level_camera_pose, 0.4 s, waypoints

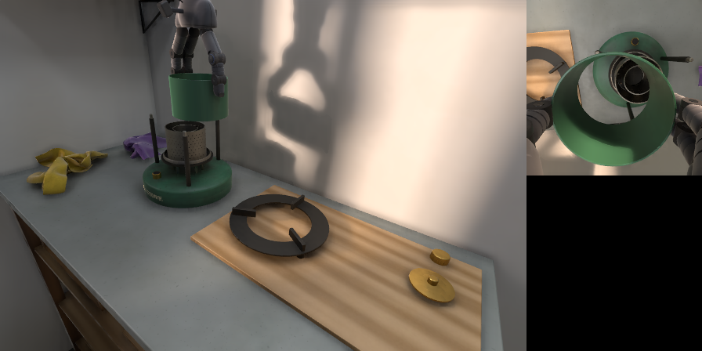R -148 97 667, 0 100 0, -70 0 71, 130, tips 0 -79 177, 15 74 178, -15 74 178. Camera 1239, 3 45 89, 100 -6 0
R463524417500600500430500571130t500500500i500500500m500500500

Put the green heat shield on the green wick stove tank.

R451525424499600500430499571116t500512502i500489501m500488501
